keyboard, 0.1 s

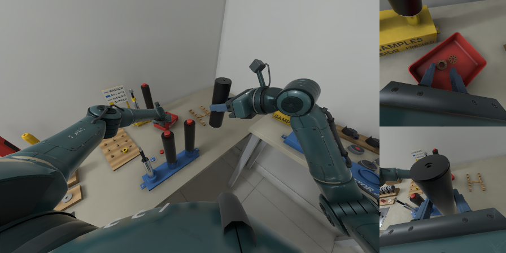R 100 241 363, -58 50 64, 74 0 67, 49. L -178 573 652, -9 79 61, 99 1 14, 36. Base. Head 15 43. Camera 599, 0 69 73, 100 0 0

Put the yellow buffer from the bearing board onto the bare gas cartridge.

R> x10 L> r11
